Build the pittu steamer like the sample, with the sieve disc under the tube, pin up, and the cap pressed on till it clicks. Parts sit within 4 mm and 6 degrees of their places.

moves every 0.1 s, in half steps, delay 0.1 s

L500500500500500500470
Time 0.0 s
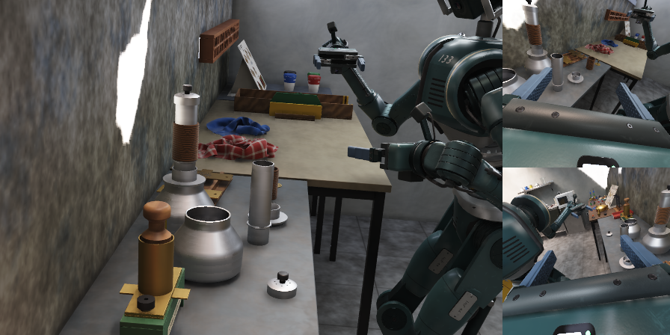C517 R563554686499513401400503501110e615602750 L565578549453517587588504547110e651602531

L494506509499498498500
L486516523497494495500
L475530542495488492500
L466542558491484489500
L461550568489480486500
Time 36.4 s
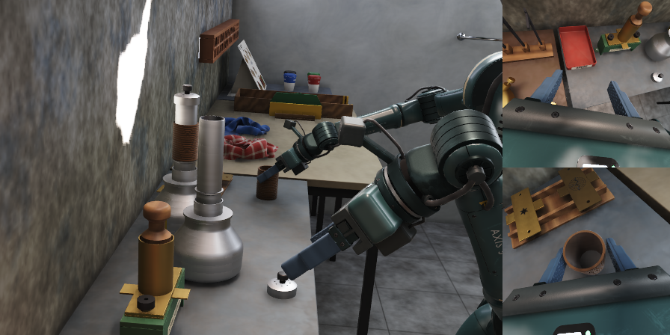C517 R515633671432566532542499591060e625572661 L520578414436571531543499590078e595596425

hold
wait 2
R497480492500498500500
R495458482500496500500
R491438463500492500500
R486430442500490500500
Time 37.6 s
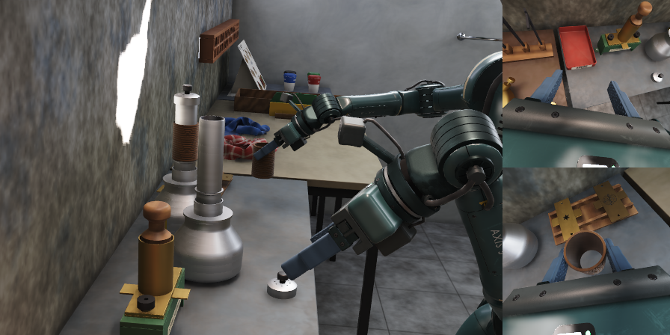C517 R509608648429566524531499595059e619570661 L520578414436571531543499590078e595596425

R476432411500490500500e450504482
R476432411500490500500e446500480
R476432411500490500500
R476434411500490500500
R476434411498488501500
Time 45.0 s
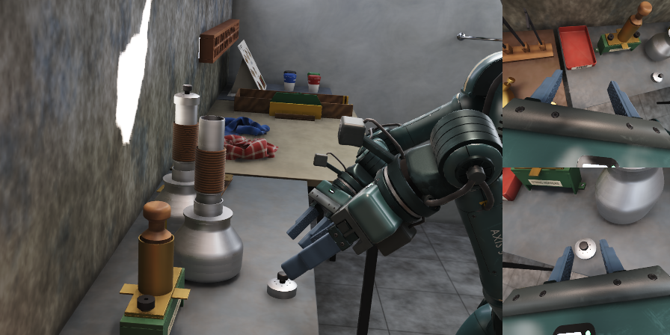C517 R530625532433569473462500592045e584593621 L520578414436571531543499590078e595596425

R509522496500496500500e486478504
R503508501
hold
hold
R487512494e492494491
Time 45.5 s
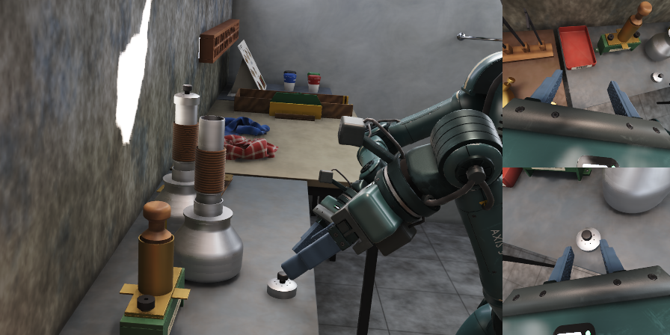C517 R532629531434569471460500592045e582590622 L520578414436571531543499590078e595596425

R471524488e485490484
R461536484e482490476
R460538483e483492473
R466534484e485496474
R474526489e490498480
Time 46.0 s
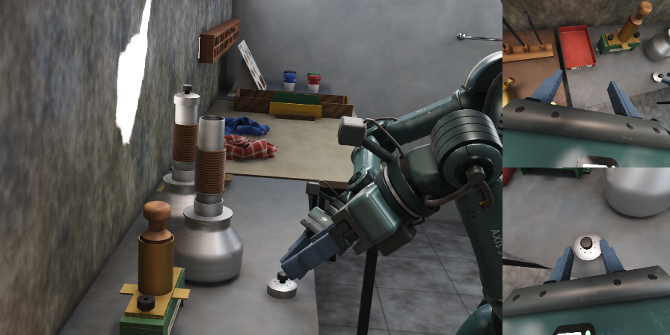C517 R524636528434569471460499592045e579589617 L520578414436571531543499590078e595596425

R485514495
hold
hold
R500500500500500500466
R500500500
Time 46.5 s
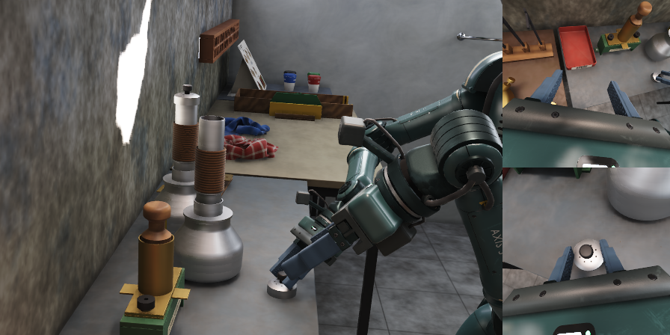C517 R521639526434569471460499591044e577588615 L520578414436571531543499590078e595596425

hold
hold
hold
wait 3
R498482501
R497456502
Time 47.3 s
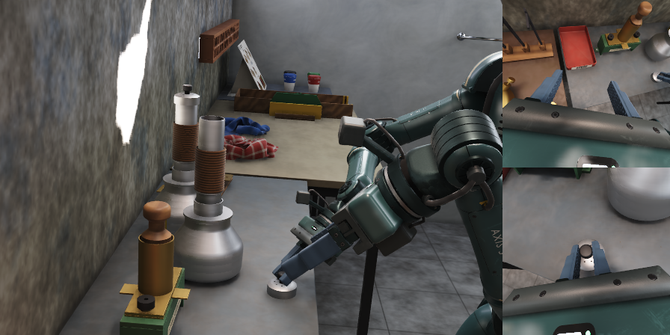C517 R521639526433569471460499591020e577588615 L520578414436571531543499590078e595596425

R491426504
R487408506
R483396506e476442511
R481392508e477436508
R479390509
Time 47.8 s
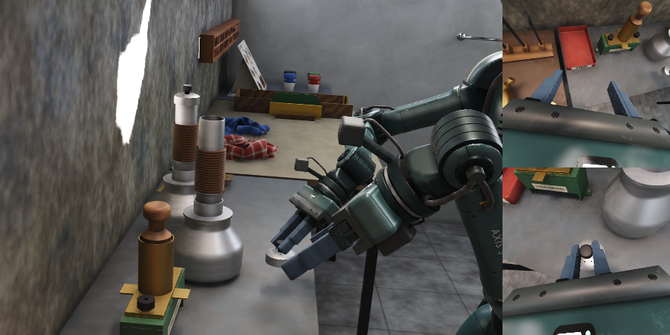C517 R519620528434569471460500592020e574579617 L520578414436571531543499590078e595596425

R479388509
R478388510
R478390510
R479390511
R478390510
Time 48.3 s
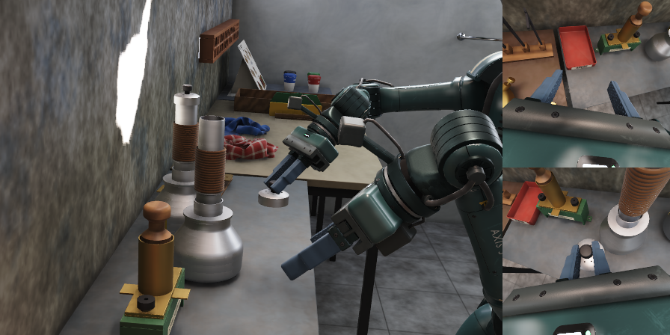C517 R513591530434569471460500592020e570564619 L520578414436571531543499590078e595596425

R474390512e491434494
R467394515
R455400522501500502500
R442410528
R426430536
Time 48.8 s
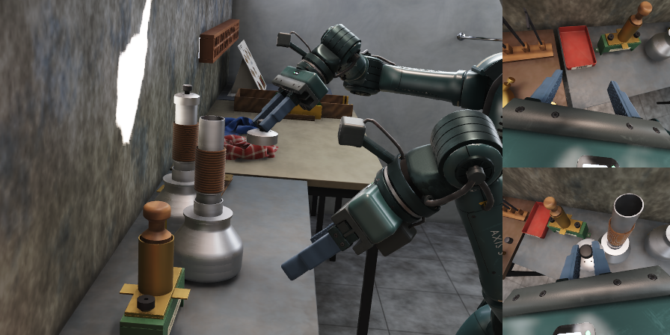C517 R505563534434570471460499591020e568548617 L520578414436571531543499590078e594596425

R416450540
R419478540
R430496536
R453512523
R474518512
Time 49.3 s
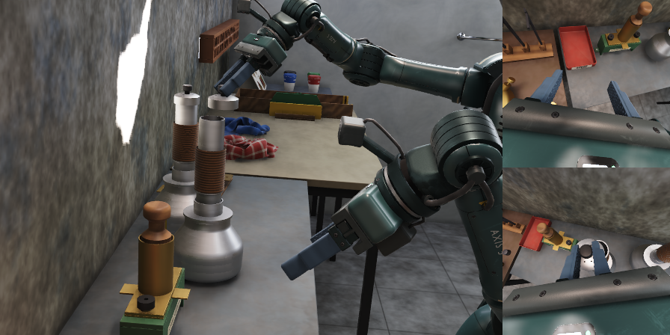C517 R485553544435570471459499591020e567544613 L520578414436571531543499590078e594596425

R492514505
R497506502
hold
hold
hold
hold
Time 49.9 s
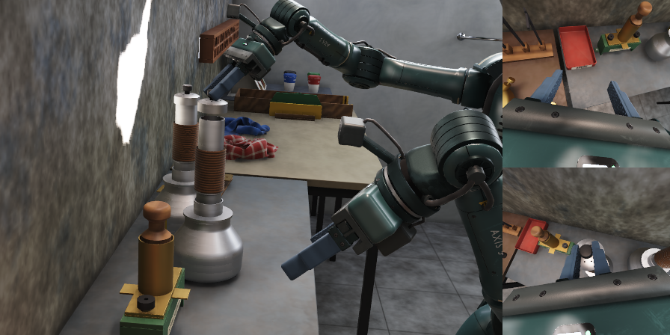C517 R483555545434570472459499591020e566545613 L520578414436571531543499590078e594596425

R501510502
R500522500
R500526500
R500522500
R500518500
R500518500499500498500
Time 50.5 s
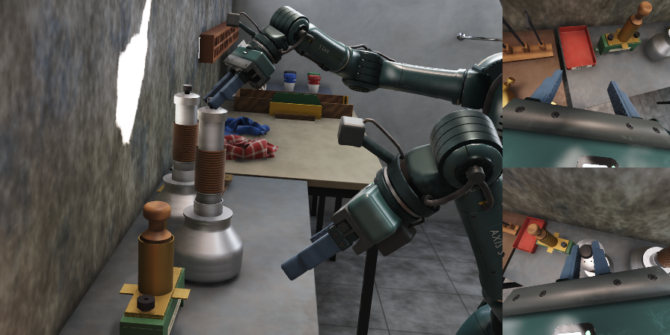C517 R483560545434570472459499591020e567547614 L520578414436571531543499590078e594596425

hold
hold
hold
R500510500502500499500
R499518498502500496500
R496526498
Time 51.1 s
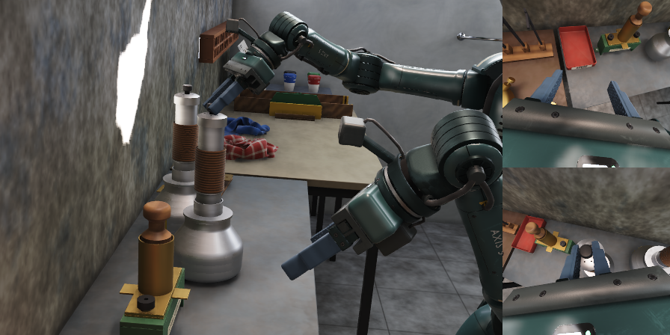C517 R483562545435570471459500591020e567548615 L521578414436571531543499590078e594596425

R494534499503500493500
R494540499503500491500
R494542499
R494544499
R494542499
R497532499503500493500
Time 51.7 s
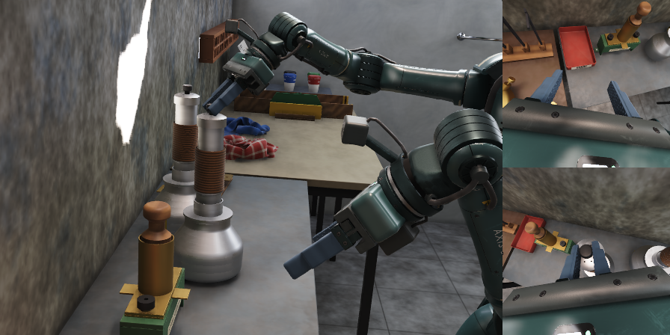C517 R483563545435570471459500591020e566549614 L521577414436570531543499590078e594596425

R498520501502500496500
R500510500501500497500
R501498502499500498500
R500488500
R500480500500500500500
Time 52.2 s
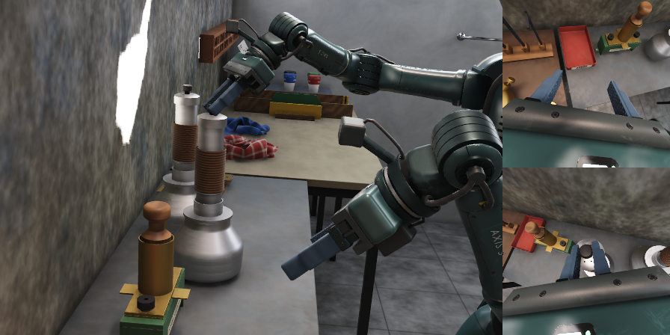C517 R483563545435570471459500591020e567549615 L520578414436571531543499590078e594596425

R502480499
hold
hold
hold
R500506500
R501514502
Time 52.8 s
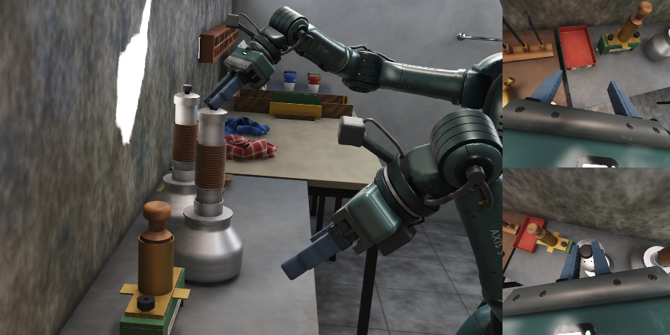C517 R483560545435570471459500591020e567547614 L520578414436571531543499590078e594596425

R499516503
R500510500500500500521
hold
hold
hold
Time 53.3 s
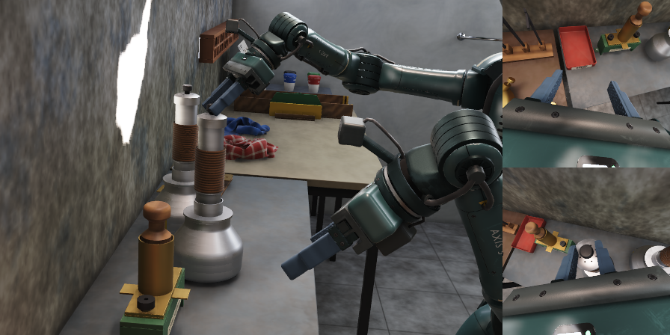C517 R483562545435570471459500591039e567548615 L520578414436571531543499590078e594596425

hold
hold
R500502500
hold
R500504500
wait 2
R510490505
R525476510
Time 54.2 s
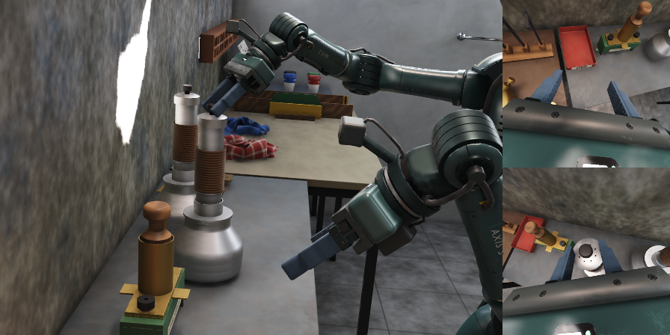C517 R483563545435570471459499591042e567549615 L520578414436571531543499590078e594596425

R544460519
R560456523
R575462528
R588476529
R595488529
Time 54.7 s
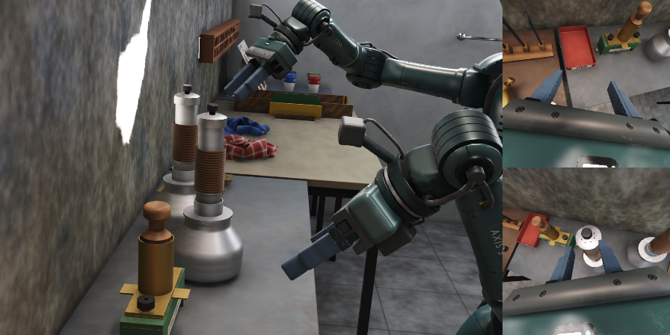C517 R498554551435570471460500592041e572546627 L520578414436571531543499590078e594596425

R596496526
R586502523
R574502519
R555502515
R537502509
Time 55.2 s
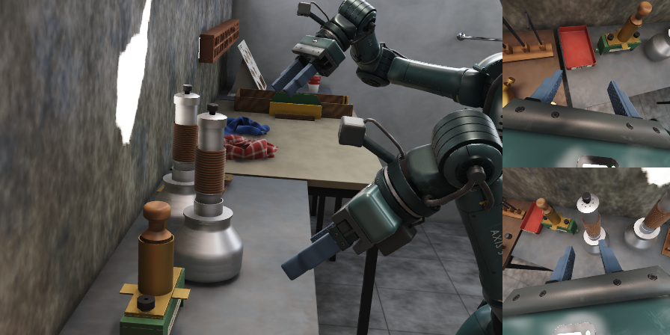C517 R518552557434570471460500592041e579546637 L520578414436571531543499590078e594596425

R519502504
hold
hold
R498500501502500499500
R500500500
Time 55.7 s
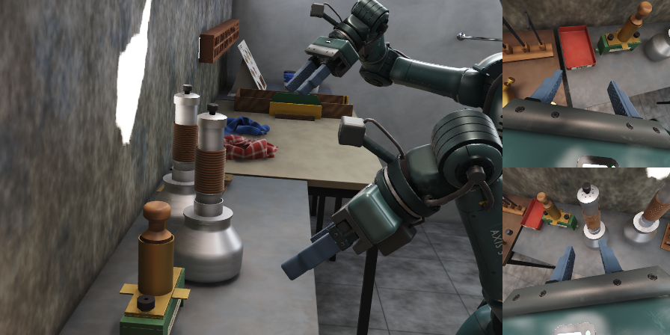C517 R523552558435570471460500592041e581546639 L520578414436571531543499590078e594596425

hold
hold
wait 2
R500498500
hold
hold
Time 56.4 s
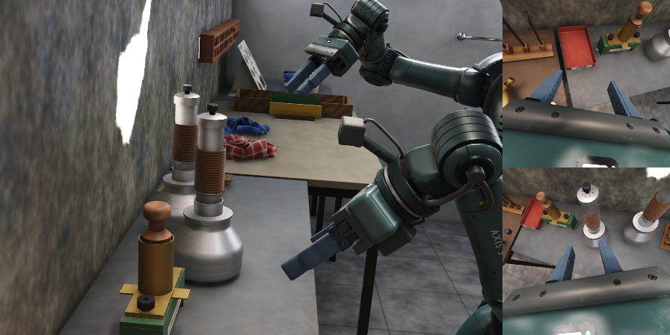C517 R523552558435570472460499592041e581546639 L520578414436571531543499590078e594596425

hold
hold
hold
hold
hold
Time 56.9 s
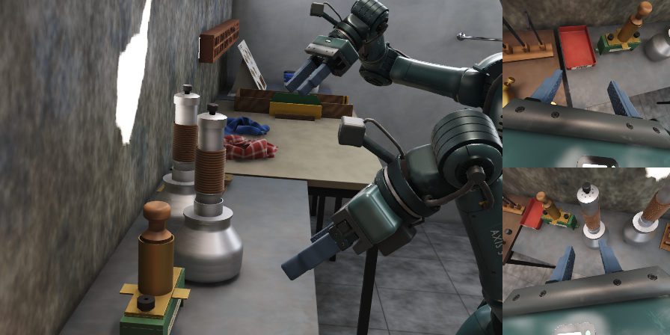C517 R523552558435570472460499592041e581546639 L520578414436571531543499590078e594596425

hold
hold
hold
hold
hold
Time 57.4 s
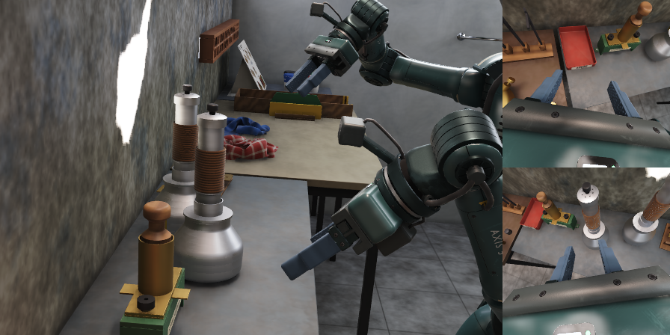C517 R523552558435570472460499592041e581546639 L520578414436571531543499590078e594596425

done
